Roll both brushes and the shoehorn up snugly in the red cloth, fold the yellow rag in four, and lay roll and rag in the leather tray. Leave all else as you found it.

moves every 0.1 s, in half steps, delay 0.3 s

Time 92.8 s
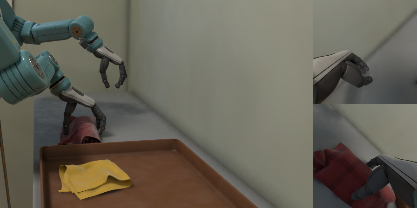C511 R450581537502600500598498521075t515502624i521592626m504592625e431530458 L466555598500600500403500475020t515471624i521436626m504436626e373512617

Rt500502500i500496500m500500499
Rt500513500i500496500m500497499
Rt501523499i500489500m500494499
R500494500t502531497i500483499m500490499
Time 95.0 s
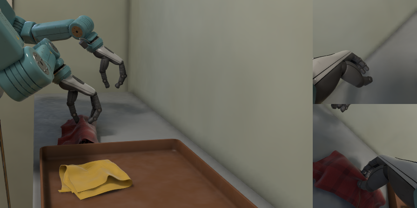C511 R451572537502600500598498521024t515528624i521566625m504566625e434528459 L466555598500600500403500475020t515471624i521436626m504436626e373512617

Rt500484500i500514500m500516500
hold
Rt500495500m500504500
hold
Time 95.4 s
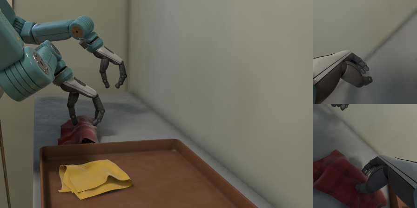C511 R452574537502600500598498521056t515512625i521582626m504582625e434528459 L466555598500600500403500475020t515471624i521436626m504436626e373512617

Ri500501500
R500494500t500494500i500507500m500506500
R500486500t500489500i500512500m500511500
R500482500t500484500i500516500m500516500
R498482500t500483498i500513499m500517500
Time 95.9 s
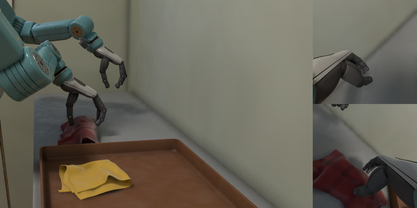C511 R452574537502600500598498521061t515509625i521584626m504585625e434528459 L466555598500600500403500475020t515471624i521436626m504436626e373512617

R498482500i500508499
R498480500i500505499
R498482500i500504499
R498484501
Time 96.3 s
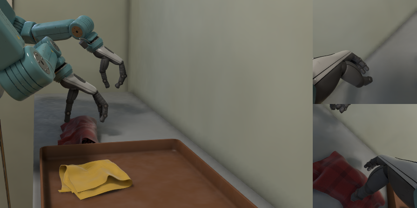C511 R451570537502600500598498521096t515491624i521601625m504603626e434528459 L466555598500600500403500475020t515471624i521436626m504436626e373512617

R498490500
R500496500
hold
hold
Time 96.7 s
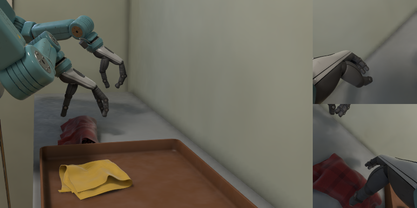C511 R451566537502600500598498521096t515487623i521606624m504606626e435527459 L466555598500600500403500475020t515471624i521436626m504436626e373512617

hold
R490522498500502498500
R483544496501504496500
R484558496501504496500e483514494
R492556498e488508497
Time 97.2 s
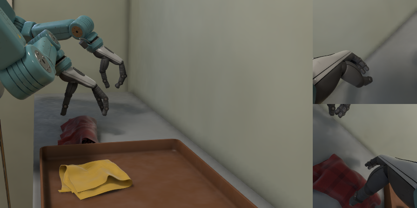C511 R451568537502600500598498520096t515487623i521606624m504606625e434528459 L466555598500600500403500475020t515471624i521436626m504436626e373512617

R498546500
R500530500t500503501i500497501m500497500
R500516500
R500510500
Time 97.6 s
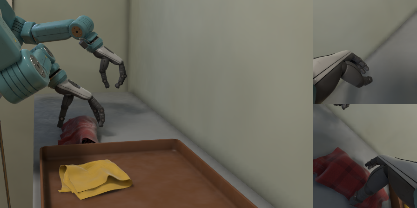C511 R449578537504600501598496518096t515487623i521606624m504606626e431530458 L466555598500600500403500475020t515471624i521436626m504436626e373512617

hold
hold
hold
Rt500508501i500493501m500495500
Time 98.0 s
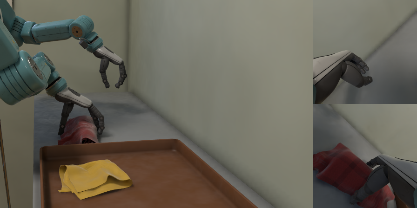C511 R449581537504600501598496519096t515490624i521603625m504604625e430530458 L466555598500600500403500475020t515471624i521436626m504436626e373512617

Rt500513501i500488501m500489500
Rt500513500i500488500m500488500
Rt500510500i500491500m500488500
Rt500510500i500491500m500488500
Rt500506500i500498500m500498500
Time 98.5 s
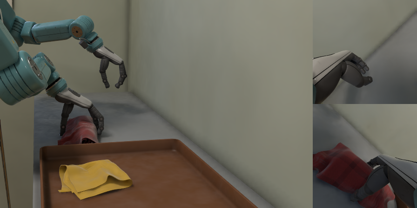C511 R449581537504600501598496519081t515499625i521594626m504596625e430530458 L466555598500600500403500475020t515471624i521436626m504436626e373512617

Rt501515500i500493500m500497500
Rt501525498i500487499m500494499
Rt501526497i500485499m500492499
hold
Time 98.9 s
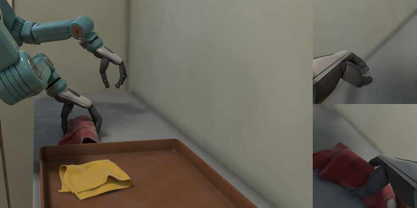C511 R449581537504600501598496519069t515505624i521588626m504588626e430531458 L466555598500600500403500475020t515471624i521436626m504436626e373512617

Rt501526497i499484499m500491499
hold
Ri499483499
hold
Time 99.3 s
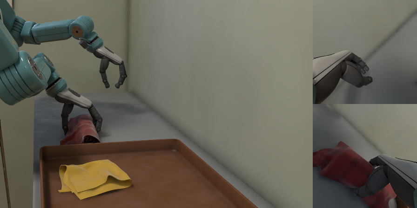C511 R449581537504600501598496519066t515508624i521588625m504588625e430531458 L466555598500600500403500475020t515471624i521436626m504436626e373512617

R500496500m501491499
R500492500
R500486500
R500480500
R500470500
R500458500
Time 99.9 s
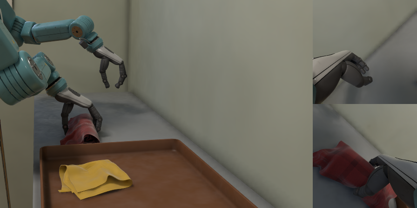C511 R449580537504600501598496518066t515508624i521588625m504588625e430530458 L466555598500600500403500475020t515471624i521436626m504436626e373512617

R500462500
R500480500
hold
hold
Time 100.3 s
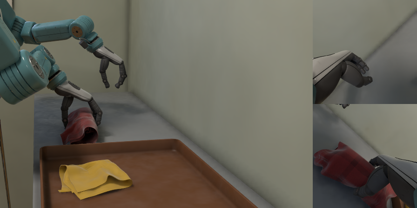C511 R449574537504600501598496519066t515508624i521588625m504588625e432530459 L466555598500600500403500475020t515471624i521436626m504436626e373512617

hold
R515468483500498500500
R530438462e537484466
R545436443500498500500e546480448
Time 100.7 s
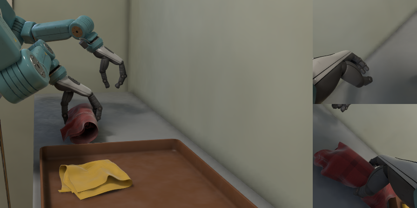C511 R449573537504600501598496518066t515508624i521588625m504588625e432530459 L466555598500600500403500475020t515471624i521436626m504436626e373512617

R554452433500498500500
R559464428500498500500
R560472425500498500500
R561478423e527476418
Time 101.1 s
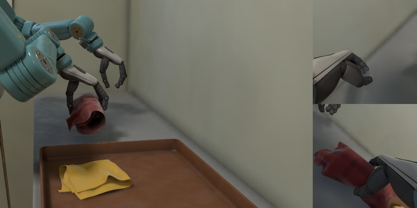C511 R457561526504600501598496520065t515508624i521588625m504588625e439526449 L466555598500600500403500475020t515471624i521436626m504436626e373512617

R563482423498498500500e523470417
R563486423500496500500e517468418
R563490423e509468418
R563494423500498500500e506468421
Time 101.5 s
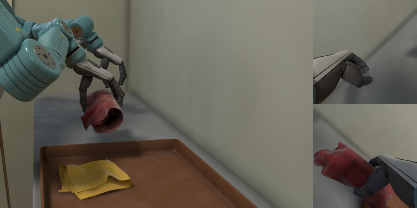C511 R470556510504600501598496522065t515508624i521588625m504588625e445522432 L466555598500600500403500475020t515471624i521436626m504436626e373512617

R563496423t502526497e500464426
R561502423498498500500e495464429
R563504421e492462432
R563510423500498500500e491464438
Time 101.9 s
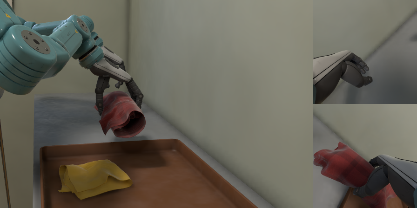C511 R483555494503600501597496524065t515508624i521588625m504588625e446515415 L466555598500600500403500475020t515471624i521436626m504436626e373512617

R563512423500498498500
R560520425500496498500
R558526426
R557538430500498500500
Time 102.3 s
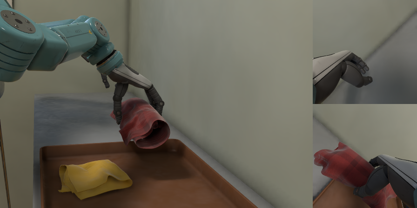C511 R497557476504600501597496526065t515508625i521588625m504588625e444507402 L466555598500600500403500475020t515471624i521436626m504436626e373512617

R552548435500498500500
R540566446500498500500
R528576464500498500500
R509564482
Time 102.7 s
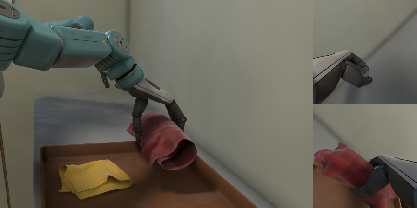C511 R509566462504600501596496528065t515508625i521588625m504588625e442504396 L466555598500600500403500475020t515471624i521436626m504436626e373512617

R492540492
R485522494
R486514497i500484499
R494508499t501518499i500489500m500494500
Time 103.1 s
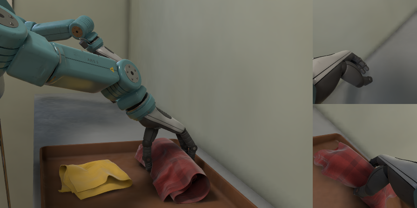C511 R510578458503600501596496528065t515508625i521588625m504588625e440507398 L466555598500600500403500475020t515471624i521436626m504436626e373512617

Rt500504500i500498500m501500500
R500500500t500494500i500504500m500504500
Rt500493500i500505500m500505500
Rt500493500i500505500
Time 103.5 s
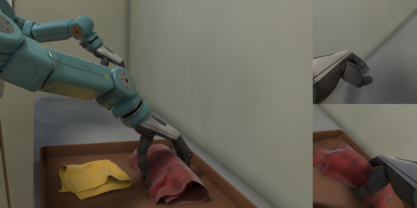C511 R509580458504600501596496528066t515507625i521588625m504588625e439508397 L466555598500600500403500475020t515471624i521436626m504436626e373512617

hold
Rt500499500i500501500
Rt500497500i500503500m500503500
Rt500492500i500509500m500509500
